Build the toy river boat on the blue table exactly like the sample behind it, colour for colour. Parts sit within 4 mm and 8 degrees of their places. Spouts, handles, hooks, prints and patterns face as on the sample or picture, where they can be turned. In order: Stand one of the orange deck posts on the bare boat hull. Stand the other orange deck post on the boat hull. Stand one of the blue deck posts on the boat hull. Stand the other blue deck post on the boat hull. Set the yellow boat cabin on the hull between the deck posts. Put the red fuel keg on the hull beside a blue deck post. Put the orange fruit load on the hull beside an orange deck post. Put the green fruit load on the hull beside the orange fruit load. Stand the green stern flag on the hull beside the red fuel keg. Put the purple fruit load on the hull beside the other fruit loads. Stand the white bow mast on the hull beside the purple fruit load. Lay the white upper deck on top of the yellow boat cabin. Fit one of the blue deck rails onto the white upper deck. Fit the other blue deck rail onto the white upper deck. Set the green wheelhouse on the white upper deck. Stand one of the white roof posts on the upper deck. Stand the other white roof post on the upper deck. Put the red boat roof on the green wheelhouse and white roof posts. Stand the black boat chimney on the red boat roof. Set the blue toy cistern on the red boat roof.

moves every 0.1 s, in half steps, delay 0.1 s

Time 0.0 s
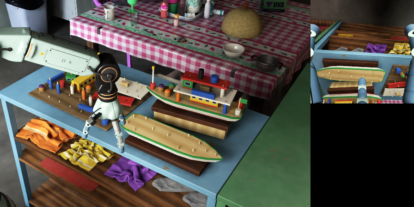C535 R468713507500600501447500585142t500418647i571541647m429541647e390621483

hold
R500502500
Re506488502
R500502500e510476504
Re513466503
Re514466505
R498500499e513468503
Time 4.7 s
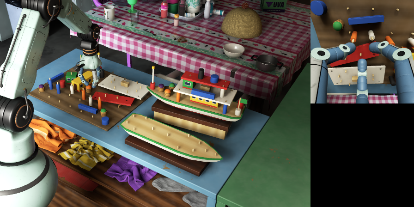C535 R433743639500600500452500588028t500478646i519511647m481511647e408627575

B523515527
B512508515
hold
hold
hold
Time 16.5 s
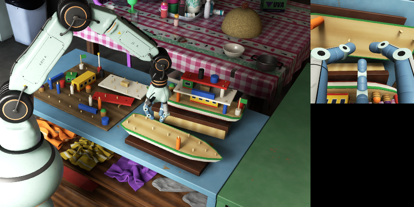C535 R507738571501600500443500582028t500478646i519511647m480511647e439627554

R423510576
R425512573
R425514576
R425514576
R424516574
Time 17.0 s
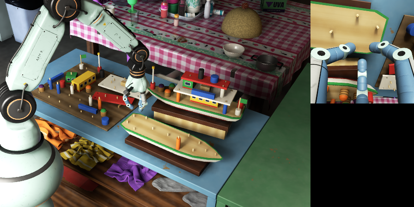C535 R485742592500600500444500583028t500478646i519511647m480511647e428622562

R425518573
R424520574
R425520573
R424522574
R425524576
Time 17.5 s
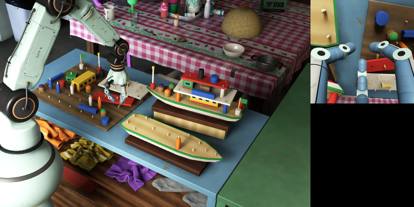C535 R464747612500600500444500583028t500478646i519511647m480511647e421622570

R428524573
R432524568502502501500
R440522559
R449522549
R461518538
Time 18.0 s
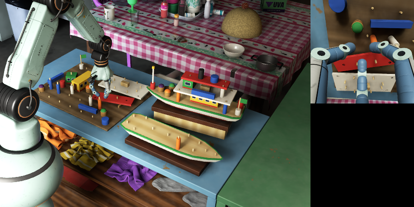C535 R446753630500600500445500583028t500478646i519511647m480511647e416625581

R476512524
hold
hold
R500500500
R500500500
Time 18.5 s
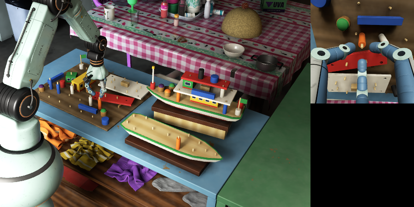C535 R442756634500600501445499583028t500478646i519511647m480511647e414627585

R500508500
R502524501
R502538501
R500542500
R501538498
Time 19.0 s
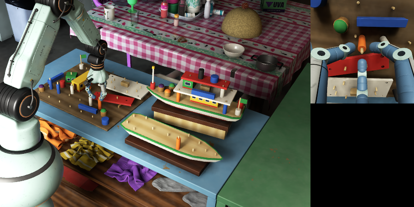C535 R442762635500600500445499583028t500478646i519511647m480511647e416630588

R500532500
R500524500
R500516500
R500510500
hold
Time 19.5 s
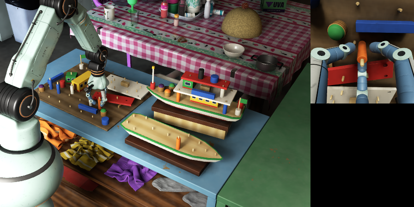C535 R442769635500600501445499583028t500478646i519511647m480511647e418634592

hold
Rt500505500i495497500m505497500
hold
Rt500505500i495497500m505497500
Rt500505500i495497500m505497500
Rt500505500i495497500m505497500
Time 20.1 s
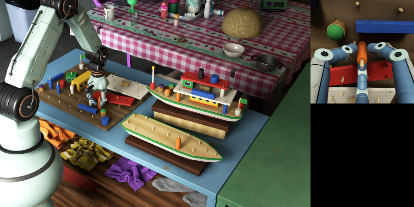C535 R442769635500600501445499583019t500483647i515509647m485509647e418634592

Rt500505500i495497500m505497500
Rt500501499i497498498m503498498
Rt500504497i493496495m507496495
Rt500508495i489494493m511494493
Rt500509495i488494493m512494493
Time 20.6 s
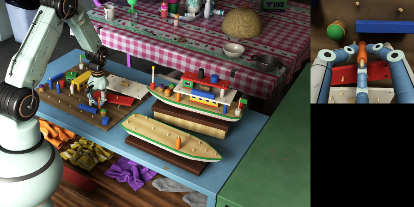C535 R442769635500600501445499583013t500485647i513507647m487507647e418634592

Ri489494494m511494494
hold
Rt500508497
hold
hold
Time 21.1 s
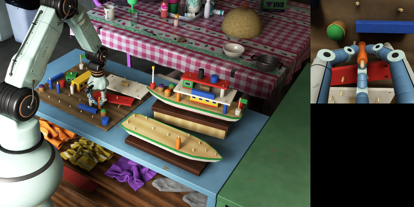C535 R442769635500600501445499583012t500486646i512507646m488507646e418634592

R503480497
R508458494
R527446481
R549444466
R565444456
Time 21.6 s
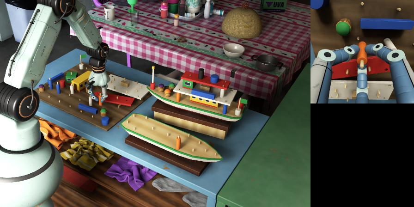C535 R445761633500600501445499583012t500486646i512507646m488507646e417630587

R575448451500498500500
R576452450
R579452447
R579454447
R579458447
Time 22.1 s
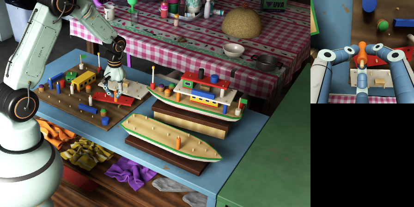C535 R465747619499600502444498583012t500486646i512507646m488507646e421624574

R583466445
R584476444
R586488442497498500500
R586498442
R586504442
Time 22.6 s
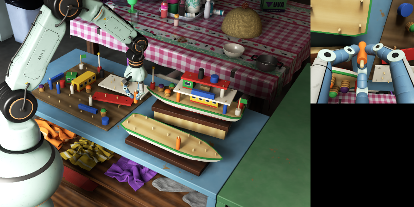C535 R487739604499600501443499582012t500486646i512507646m488507646e429625567

R587504441
R587506441
R586508442
R587510443
R586510442
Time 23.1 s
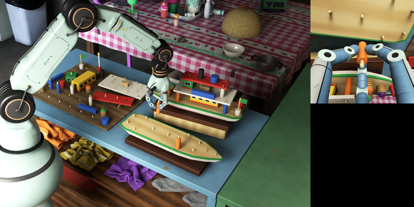C535 R512740588499600501443499582012t500486646i512507646m488507646e443632562

R583512442500498497500
R581512444
R575514451
R561516461
R541520472
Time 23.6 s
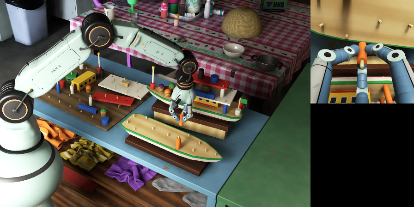C535 R535743573499600501442499582012t500486646i512507646m488507646e458645556

R523522483
R511514494
hold
R500500500
hold
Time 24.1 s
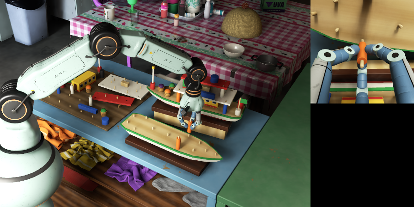C535 R541747568500600501442500582012t500486646i512507646m488507646e462651554

hold
R500504500
R500508503
R500510503
R502510501
R500510500
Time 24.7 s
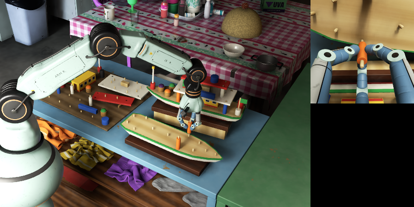C535 R541749569500600500442500582012t500486646i512507646m488507646e463652554

R500510500
R500510500
R500510500
R500510500
R500510500
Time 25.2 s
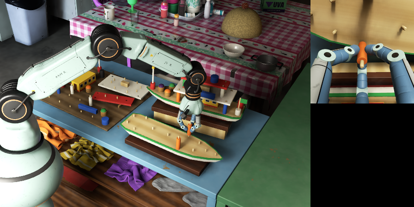C535 R541751569500600500442500582012t500486646i512507646m488507646e463653554

R500508500
R500508500
hold
R500502500t500509496i490493495
hold
